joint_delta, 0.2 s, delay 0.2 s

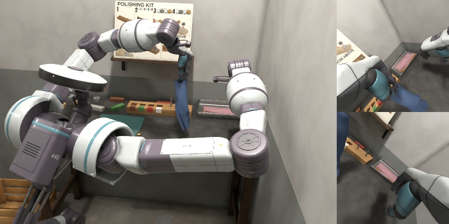R joints -4 105 68 106 95 -67 5, 750 -432 983, 10 -11 -99, 91 42 5, 50, tips 21 23 153, 30 93 155, 6 93 155. L joints 161 8 -76 94 82 -104 84, 665 -203 1106, 1 0 -100, -100 0 -1, 0, tips 21 -44 152, 30 -61 154, 5 -57 153. Torso joints 165. Base. Camera -586 -866 1582, 78 46 -43, 52 -85 3

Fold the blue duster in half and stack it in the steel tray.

R500500500500500500500499t500500500i500501500m500500500 Lt503483494i499514494m501503498
